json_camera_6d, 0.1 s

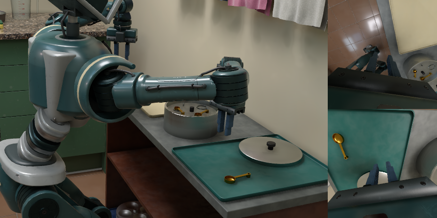R 193 67 1526, -5 93 35, -62 -31 72, 22. L -163 -192 1844, -5 94 35, 99 9 -9, 27. Base. Camera 1441, 6 -94 -35
{"right": {"position": [0.193, 0.067, 1.526], "rotation": [-0.785, 0.180, -0.593, -0.618, -0.310, 0.723], "gripper": 0.022}, "left": {"position": [-0.163, -0.192, 1.844], "rotation": [0.119, -0.343, 0.932, 0.992, 0.089, -0.093], "gripper": 0.027}, "base": [0.000, 0.000, 0.000]}

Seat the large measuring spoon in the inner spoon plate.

{"right": {"position": [0.206, 0.090, 1.481], "rotation": [-0.825, 0.152, -0.544, -0.562, -0.318, 0.764], "gripper": 0.022}, "left": {"position": [-0.163, -0.192, 1.844], "rotation": [0.119, -0.344, 0.931, 0.992, 0.090, -0.093], "gripper": 0.027}, "base": [0.000, 0.000, 0.000]}
